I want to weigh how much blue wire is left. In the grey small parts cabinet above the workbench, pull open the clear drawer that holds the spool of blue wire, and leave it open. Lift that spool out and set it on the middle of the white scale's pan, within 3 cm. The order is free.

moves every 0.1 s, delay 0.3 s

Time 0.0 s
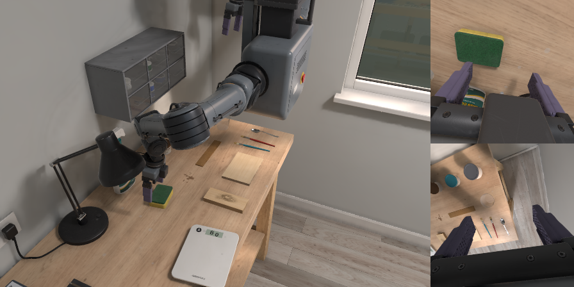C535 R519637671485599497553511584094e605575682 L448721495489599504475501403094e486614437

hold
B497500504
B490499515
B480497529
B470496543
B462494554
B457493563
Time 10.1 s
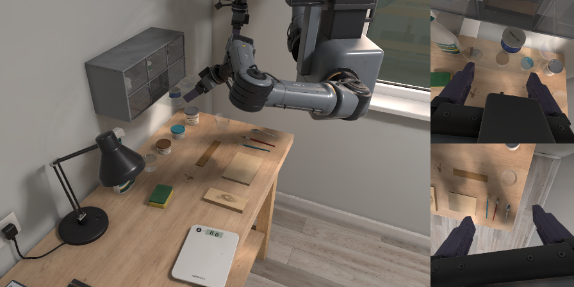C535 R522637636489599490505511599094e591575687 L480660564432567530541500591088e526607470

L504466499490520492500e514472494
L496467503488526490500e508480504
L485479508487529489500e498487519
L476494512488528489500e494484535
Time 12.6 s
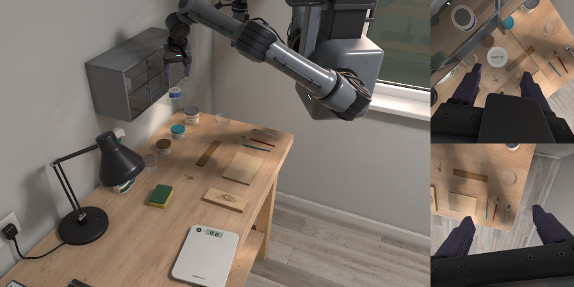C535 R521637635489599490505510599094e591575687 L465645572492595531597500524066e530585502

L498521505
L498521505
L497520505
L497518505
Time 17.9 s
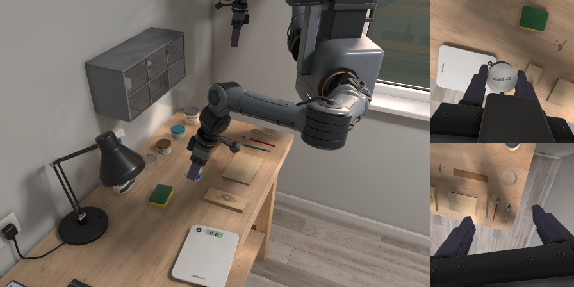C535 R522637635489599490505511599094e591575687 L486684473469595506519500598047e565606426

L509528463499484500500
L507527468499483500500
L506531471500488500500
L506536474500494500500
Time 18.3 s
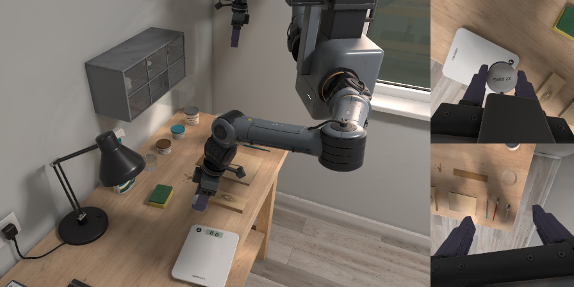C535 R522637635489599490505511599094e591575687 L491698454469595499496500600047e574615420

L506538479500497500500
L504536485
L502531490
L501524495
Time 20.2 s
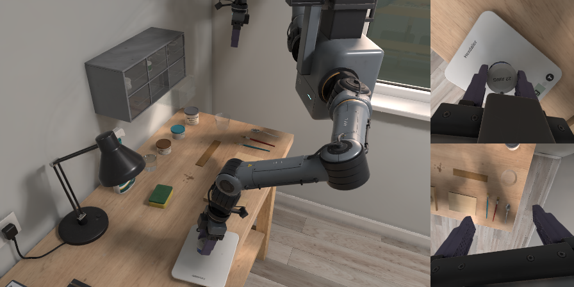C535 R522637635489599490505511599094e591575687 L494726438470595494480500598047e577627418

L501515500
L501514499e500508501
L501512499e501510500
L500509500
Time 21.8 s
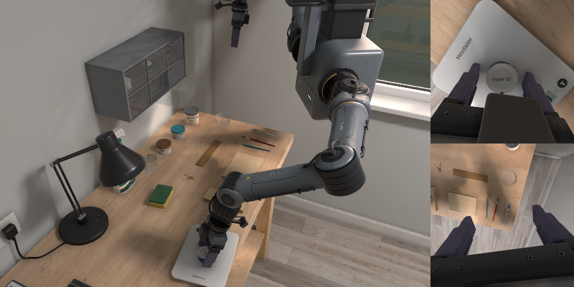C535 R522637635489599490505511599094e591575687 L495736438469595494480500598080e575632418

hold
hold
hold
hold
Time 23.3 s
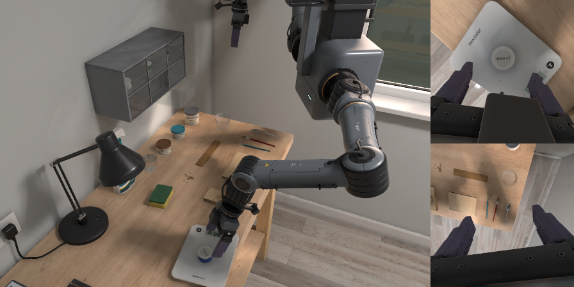C535 R522637635489599490505511599094e591575687 L502720440463593492480500598094e588630415

L503492500
L500498500
hold
hold
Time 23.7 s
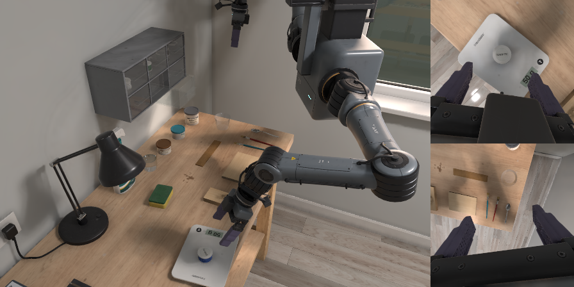C535 R522637635489599490505511599094e591575687 L507710441451587490480500598094e604631414

hold
hold
hold
hold
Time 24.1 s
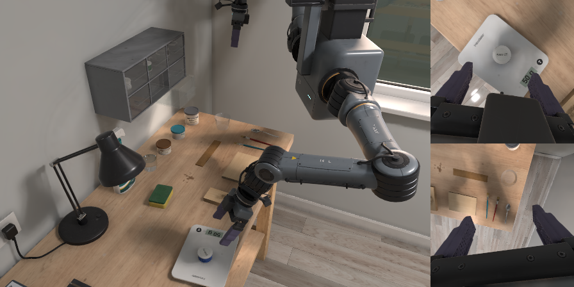C535 R522637635489599490505511599094e591575687 L507710441451587490480500598094e605631414

hold
hold
hold
hold
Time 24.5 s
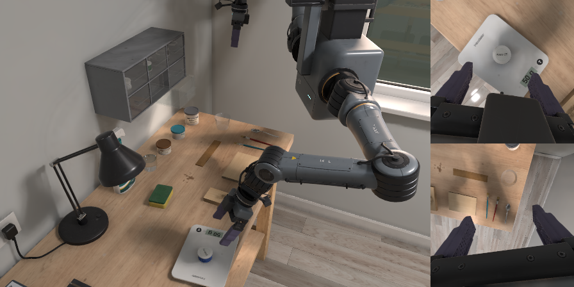C535 R522637635489599490505511599094e591575687 L507710441451587490480500598094e605631414

done
